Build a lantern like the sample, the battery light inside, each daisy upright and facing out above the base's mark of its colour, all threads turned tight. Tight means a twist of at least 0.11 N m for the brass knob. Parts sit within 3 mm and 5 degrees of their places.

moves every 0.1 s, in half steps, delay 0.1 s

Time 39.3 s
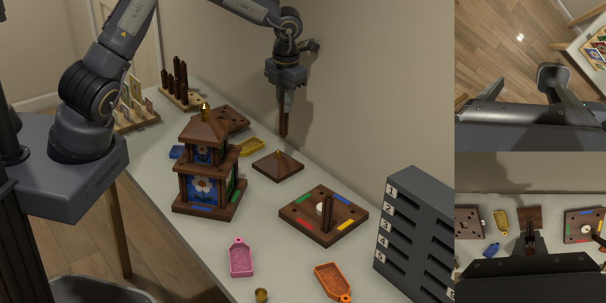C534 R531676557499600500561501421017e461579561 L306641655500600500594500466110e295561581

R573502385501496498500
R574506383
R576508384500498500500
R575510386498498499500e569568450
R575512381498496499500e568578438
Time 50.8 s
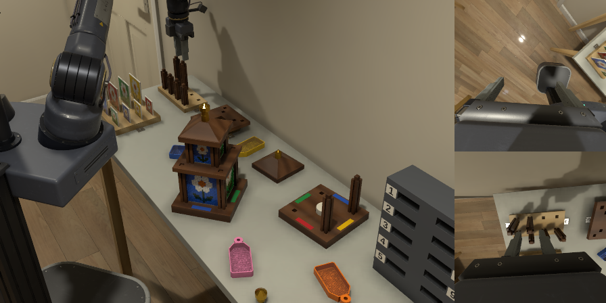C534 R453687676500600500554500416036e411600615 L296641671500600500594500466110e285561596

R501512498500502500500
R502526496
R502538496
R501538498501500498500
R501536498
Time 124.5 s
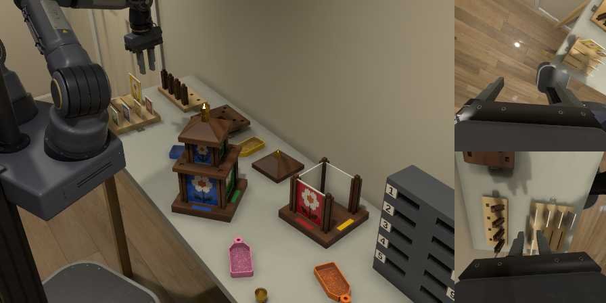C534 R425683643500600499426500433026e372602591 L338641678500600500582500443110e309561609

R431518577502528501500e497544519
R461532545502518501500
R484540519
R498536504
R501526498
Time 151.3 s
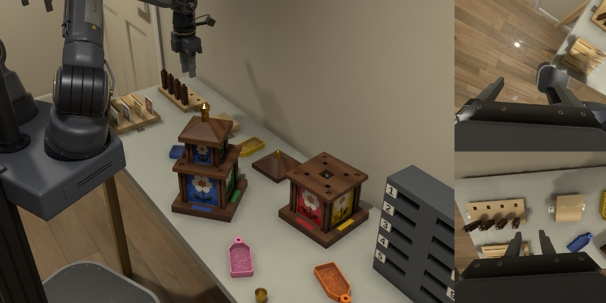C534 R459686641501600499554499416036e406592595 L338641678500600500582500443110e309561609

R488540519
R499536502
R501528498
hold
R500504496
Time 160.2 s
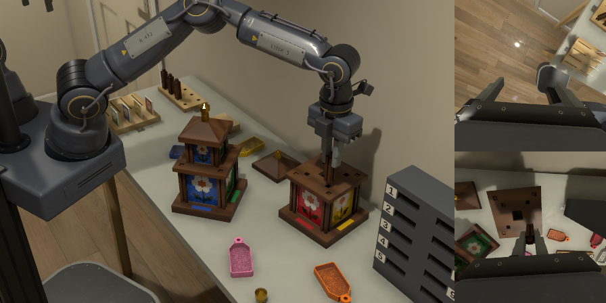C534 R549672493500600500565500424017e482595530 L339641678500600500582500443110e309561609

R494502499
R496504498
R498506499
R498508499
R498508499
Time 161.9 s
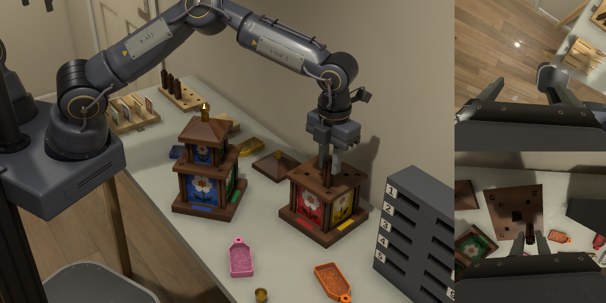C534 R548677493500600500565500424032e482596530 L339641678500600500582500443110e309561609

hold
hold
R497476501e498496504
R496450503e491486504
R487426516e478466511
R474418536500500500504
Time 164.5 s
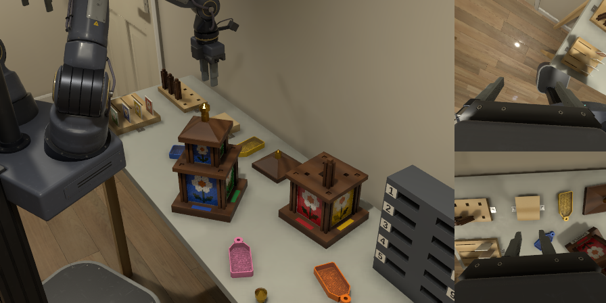C534 R476679611501600500557499418036e418577582 L339641678500600500582500443110e309561609

R427518618502504501500e455550547
R427518620e462552543
R427518620502502501500e467556542
R427520620502502501500e473562543
R433524607
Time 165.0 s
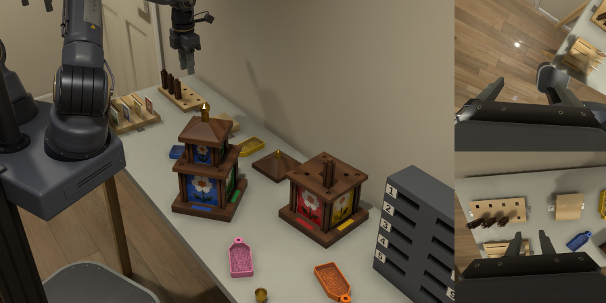C534 R456684645500600500555500416036e405593595 L338641678500600500582500443110e309561609

R444532590502502501500
R466540557
R485544524
R498538504
R501528498
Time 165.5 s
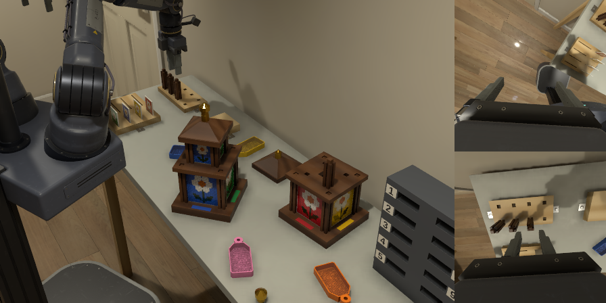C534 R447694659500600500554500416036e404604601 L338641678500600500582500443110e309561609

R502514496
R502504496
hold
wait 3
R503498495
hold
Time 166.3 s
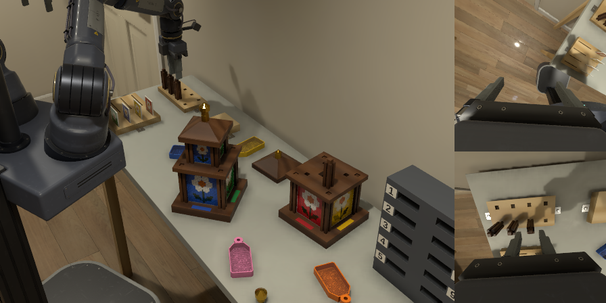C534 R448696659500600500554501416036e404605602 L338641678500600500582500443110e309561609

hold
hold
R501512498500502500500
R503524499
R503534499
R501534498e497528510
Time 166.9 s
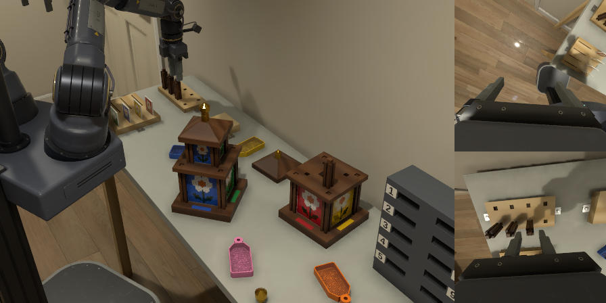C534 R448700659500600500553500415036e405607603 L338641678500600500582500443110e309561609

R500532496e497526510
R500526496e499518506
R501514498e503510504
Re503508504
hold
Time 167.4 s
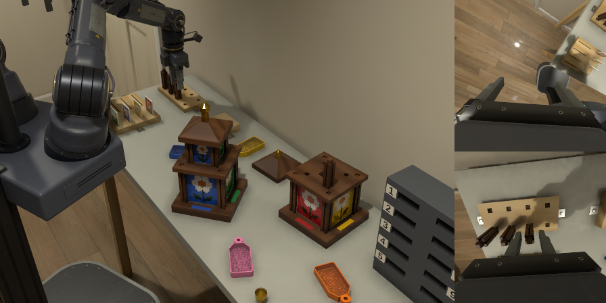C534 R448706659500600500553500415036e405611604 L338641678500600500582500443110e309561609

R499498497500500500472
hold
hold
hold
hold
hold
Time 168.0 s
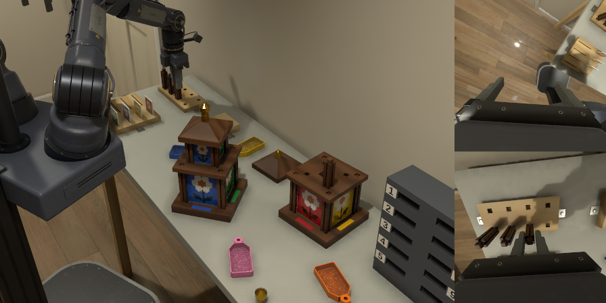C534 R448706659500600500553500415017e404611604 L338641678500600500582500443110e309561609

hold
hold
R502474496
R507452490
R526440464
R547444432
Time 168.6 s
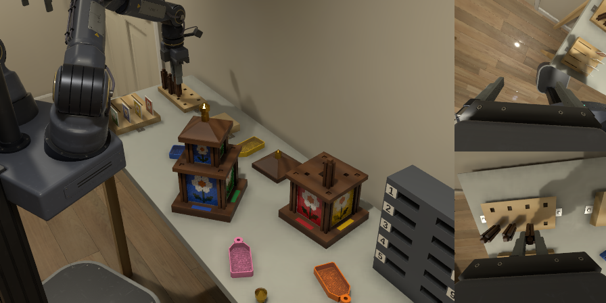C534 R449700658500600500553500415017e404608603 L338641678500600500582500443110e309561609

R569452403500498500500
R581464389498496499500e533440467
R585472384e539448468
R584472381498498499500e544452467
R584472381500496500500e551454463
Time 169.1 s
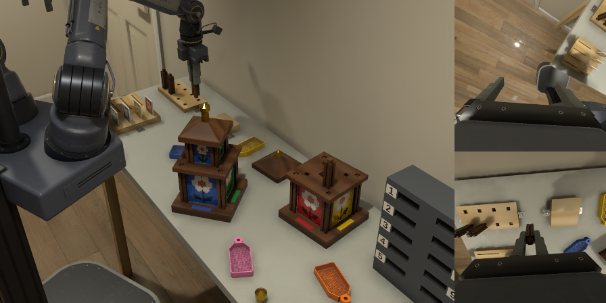C534 R467690632500600500555500416017e411592595 L339641678500600500582500443110e309561609

R584472381e556458462
R584472381500498500500e560464459
R583474383498498499500e560470459
R585472380498496499500e564472455
R583472383e564478455
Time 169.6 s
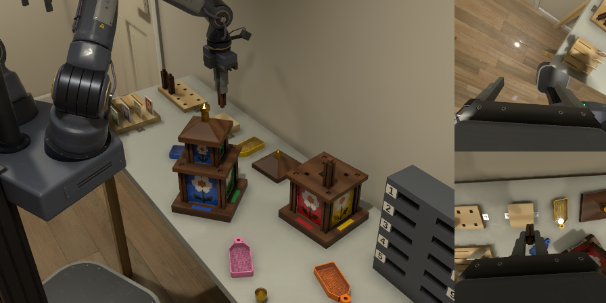C534 R491683599500600500558500418017e429580582 L339641678500600500582500443110e309561609

R583472383500498500500e565482453
R584474381500498500500e568488452
R584472381e566492451
R583472383500496500500e566500451
R586472382e567504449
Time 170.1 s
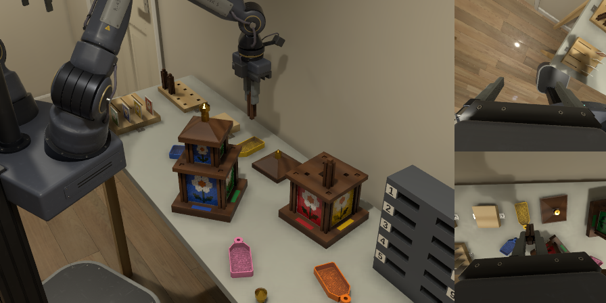C534 R512676570500600500559500420017e446577569 L339641678500600500582500443110e309561609

R584472381e567510449
R585472380499498497500e567516449
R583472383499496497500e567522449
R582474385e571530447
R582474385500496500500e572538443
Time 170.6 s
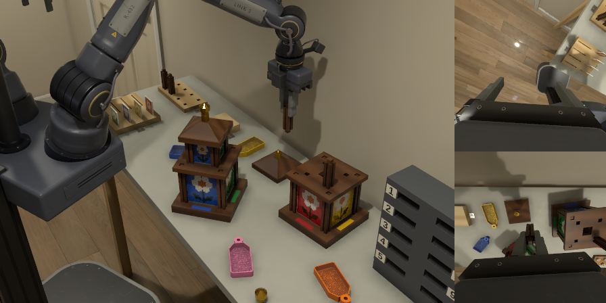C534 R532670543500600500562500421017e460580558 L339641678500600500582500443110e309561609

R583472383e573548439
R584472381e574558431
R580474386501498498500e570566422
R574478392501496498500
R558502415
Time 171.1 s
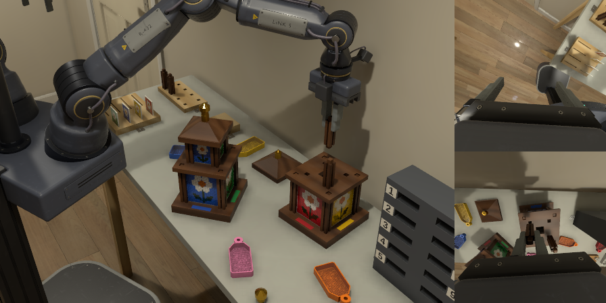C534 R553663514500600500563501423017e478593541 L339641678500600500582500443110e309561609

R540526440
R519536472
R506532489
R498526499
R497524501
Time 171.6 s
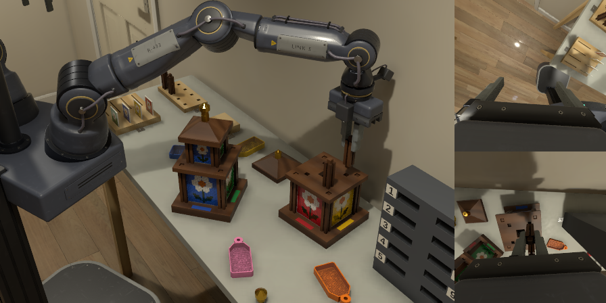C534 R561670503500600500564500423017e487605529 L339641678500600500582500443110e309561609

R497514501
hold
hold
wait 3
R495498502
hold
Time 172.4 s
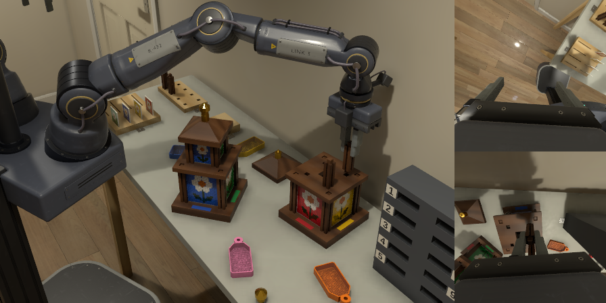C534 R561673503500600500564500423017e487606529 L339641678500600500582500443110e309561609

hold
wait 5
R496500498500498500500
R496502498
R496506498
R496506498
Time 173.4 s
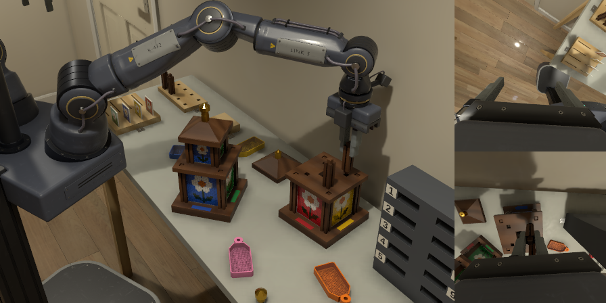C534 R560673503500600500565500424017e487606530 L339641678500600500582500443110e309561609

R498508499
R498508499
R498508499
R497506501
R497506501
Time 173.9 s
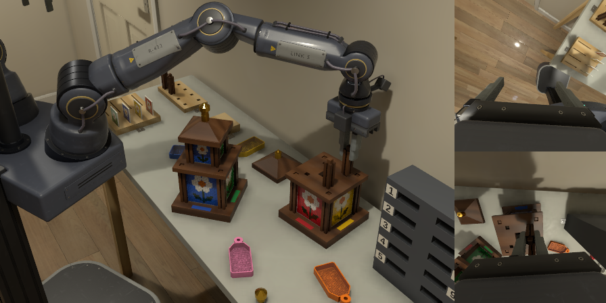C534 R560676503500600500565500424017e487607530 L339641678500600500582500443110e309561609

R496504500
R496502498
hold
hold
R498498499500500500515
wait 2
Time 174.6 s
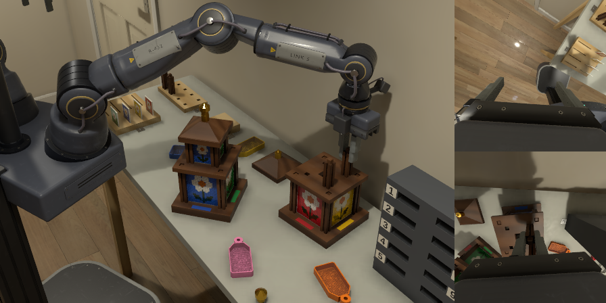C534 R560677503500600500565500424017e487607530 L339641678500600500582500443110e309561609

hold
hold
hold
hold
hold
R498476499
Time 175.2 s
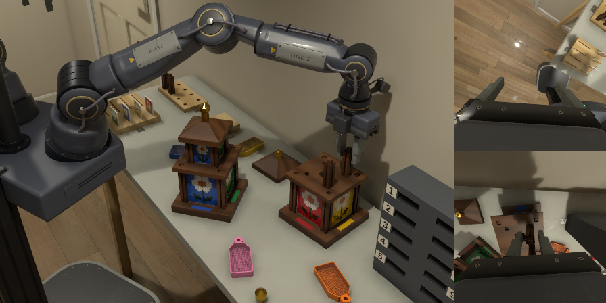C534 R560677503500600500565500424032e487607530 L339641678500600500582500443110e309561609

R496452503
R486424513
R474418532500500500504e475450527
R451444565500502500500e454430562
R428486595500504500500e437420587
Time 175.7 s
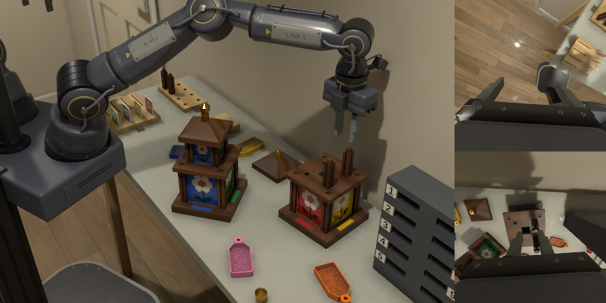C534 R557663507500600500565500424032e484600532 L339641678500600500582500443110e309561609

R413512615e424422589
R412516617500502500500e422434577
R413516615500502500500e423446566
R414516613499504502500e427456559
R413516615e427464554
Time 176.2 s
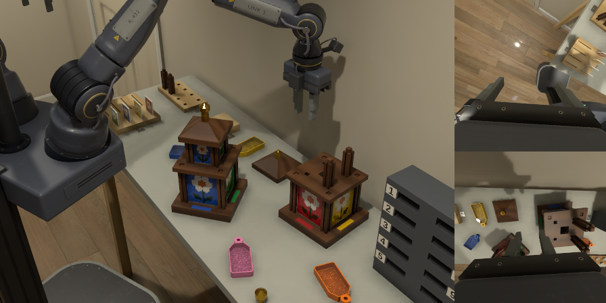C534 R537665536501600500563500422036e466582551 L339641678500600500582500443110e309561609

R415516616e430472552
R417516612500502500500e431480550
R417516612500504500500e431484550
R417516612e435492547
R416516614502502501500e435496547
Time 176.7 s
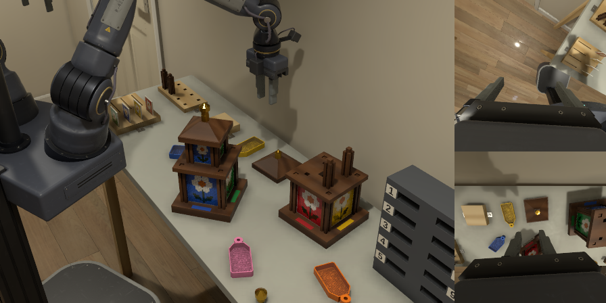C534 R513670569501600500560499420036e444574567 L339641678500600500582500443110e309561609

R417518612502502501500e435504547
R416518614502502501500e435508547
R417516612500504500500e438514546
R416516614e438518546
R417516612e441522544
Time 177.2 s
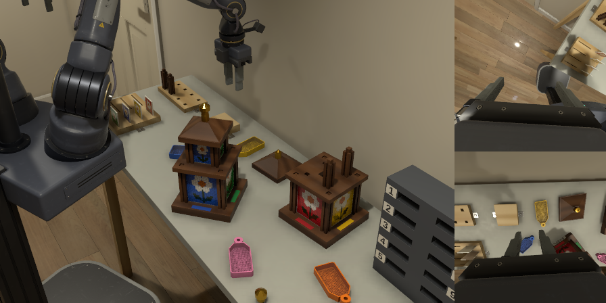C534 R494675595501600500558499419036e430576577 L339641678500600500582500443110e309561609

R417516612502502501500e441528544
R418516610502504501500
R419516611
R416518614502502501500
R420516610502502501500e455546540
